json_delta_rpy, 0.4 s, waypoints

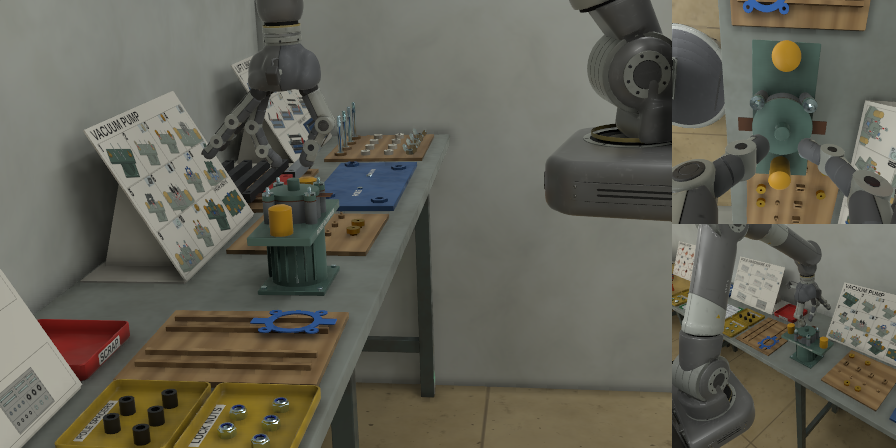R 566 165 217, 0 0 -100, 97 23 0, 29, tips 0 -27 176, 30 124 157, 0 25 178, -30 125 157. Base. Camera -161 1557 541, 41 -87 -27, -91 -41 -6

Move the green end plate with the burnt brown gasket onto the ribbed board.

{"arm": {"position": {"x": 0.0, "y": 0.1, "z": -13.1}, "grip": 0.20, "thumb": {"thumb_x": 0.0, "thumb_y": -0.6, "thumb_z": -0.1}, "index": {"index_x": 0.0, "index_y": 0.6, "index_z": 0.0}, "middle": {"middle_x": 0.0, "middle_y": 0.5, "middle_z": 0.1}, "ring": {"ring_x": 0.0, "ring_y": 0.3, "ring_z": -0.3}}, "base": {"forward": 0.1, "left": 0.0, "turn_left": 0.0}}
